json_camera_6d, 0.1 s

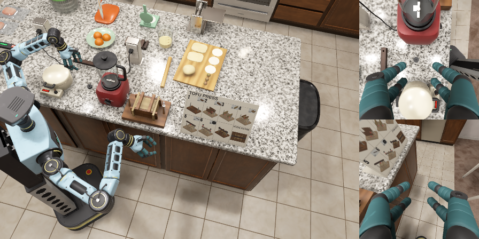R -147 156 1469, 70 34 63, 2 87 -50, 34, tips 18 -25 131, 19 25 131, -19 25 131, -19 -25 131. L -631 -337 1694, 25 54 81, -21 84 -49, 50, tips 19 33 131, 19 -33 131, -19 -33 131, -19 33 131. Base. Camera 1576, 4 -50 -87
{"right": {"position": [-0.147, 0.156, 1.469], "rotation": [0.710, -0.365, -0.602, 0.025, 0.868, -0.496], "gripper": 0.034, "thumb": [0.018, -0.025, 0.131], "index": [0.019, 0.025, 0.131], "middle": [-0.019, 0.025, 0.131], "ring": [-0.019, -0.025, 0.131]}, "left": {"position": [-0.631, -0.337, 1.694], "rotation": [0.945, 0.051, -0.324, -0.215, 0.843, -0.493], "gripper": 0.050, "thumb": [0.019, 0.033, 0.131], "index": [0.019, -0.033, 0.131], "middle": [-0.019, -0.033, 0.131], "ring": [-0.019, 0.033, 0.131]}, "base": [0.000, 0.000, 0.000]}

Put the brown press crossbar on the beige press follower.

{"right": {"position": [-0.146, 0.156, 1.469], "rotation": [0.710, -0.364, -0.602, 0.024, 0.868, -0.496], "gripper": 0.034, "thumb": [0.018, -0.025, 0.131], "index": [0.019, 0.025, 0.132], "middle": [-0.019, 0.025, 0.131], "ring": [-0.019, -0.025, 0.132]}, "left": {"position": [-0.636, -0.360, 1.760], "rotation": [0.961, 0.109, -0.253, -0.224, 0.844, -0.488], "gripper": 0.050, "thumb": [0.019, 0.033, 0.131], "index": [0.019, -0.033, 0.131], "middle": [-0.019, -0.034, 0.131], "ring": [-0.019, 0.033, 0.132]}, "base": [0.000, 0.000, 0.000]}
